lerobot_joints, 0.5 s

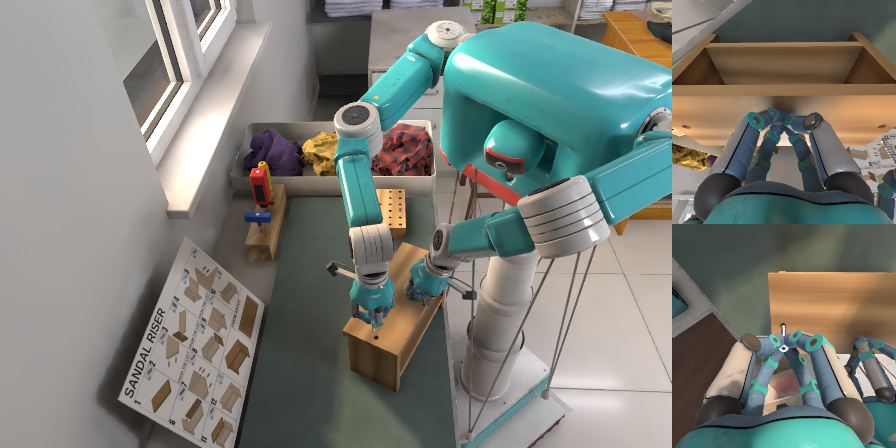R joints 81 7 -77 54 82 -82 -97, 494 29 242, -1 0 -100, -94 35 0, 1, tips 0 -7 122, 7 0 122, 0 7 122, -7 0 122. L joints 99 23 -120 109 -122 29 -165, 361 8 193, 14 -32 -94, 38 89 -25, 0, tips 0 3 122, 6 0 122, 0 -4 123, -6 0 123. Torso joints 633. Base. Camera 870 534 1090, -38 -63 -68, -82 57 -7
{"right_j1.pos": 81.0, "right_j2.pos": 6.8, "right_j3.pos": -76.8, "right_j4.pos": 54.4, "right_j5.pos": 82.1, "right_j6.pos": -81.7, "right_j7.pos": -96.9, "right_grip.pos": 1, "right_thumb_x.pos": 0.0, "right_thumb_y.pos": -7.4, "right_thumb_z.pos": 122.2, "right_index_x.pos": 7.2, "right_index_y.pos": 0.0, "right_index_z.pos": 121.9, "right_middle_x.pos": 0.0, "right_middle_y.pos": 6.8, "right_middle_z.pos": 122.1, "right_ring_x.pos": -7.1, "right_ring_y.pos": 0.0, "right_ring_z.pos": 122.0, "left_j1.pos": 98.9, "left_j2.pos": 22.8, "left_j3.pos": -120.2, "left_j4.pos": 109.0, "left_j5.pos": -122.1, "left_j6.pos": 28.8, "left_j7.pos": -165.3, "left_grip.pos": 0, "left_thumb_x.pos": 0.0, "left_thumb_y.pos": 3.4, "left_thumb_z.pos": 121.9, "left_index_x.pos": 5.7, "left_index_y.pos": 0.0, "left_index_z.pos": 122.1, "left_middle_x.pos": 0.0, "left_middle_y.pos": -4.3, "left_middle_z.pos": 122.7, "left_ring_x.pos": -5.8, "left_ring_y.pos": 0.0, "left_ring_z.pos": 123.3, "t1.pos": 632.9, "forward.pos": 0.0, "left.pos": 0.0, "turn_left.pos": 0.0}

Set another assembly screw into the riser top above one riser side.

{"right_j1.pos": 81.2, "right_j2.pos": 5.5, "right_j3.pos": -76.7, "right_j4.pos": 52.8, "right_j5.pos": 82.1, "right_j6.pos": -81.7, "right_j7.pos": -97.3, "right_grip.pos": 0, "right_thumb_x.pos": 0.0, "right_thumb_y.pos": 4.7, "right_thumb_z.pos": 114.6, "right_index_x.pos": -8.8, "right_index_y.pos": -3.0, "right_index_z.pos": 111.9, "right_middle_x.pos": 0.0, "right_middle_y.pos": -9.3, "right_middle_z.pos": 112.1, "right_ring_x.pos": 9.9, "right_ring_y.pos": -2.0, "right_ring_z.pos": 111.1, "left_j1.pos": 98.4, "left_j2.pos": 22.5, "left_j3.pos": -120.4, "left_j4.pos": 108.5, "left_j5.pos": -122.2, "left_j6.pos": 28.8, "left_j7.pos": -165.4, "left_grip.pos": 0, "left_thumb_x.pos": 0.0, "left_thumb_y.pos": -27.5, "left_thumb_z.pos": 93.4, "left_index_x.pos": -35.2, "left_index_y.pos": 0.0, "left_index_z.pos": 76.7, "left_middle_x.pos": 0.0, "left_middle_y.pos": 36.6, "left_middle_z.pos": 74.7, "left_ring_x.pos": 36.2, "left_ring_y.pos": 0.0, "left_ring_z.pos": 75.6, "t1.pos": 632.7, "forward.pos": -0.3, "left.pos": 0.0, "turn_left.pos": 0.0}
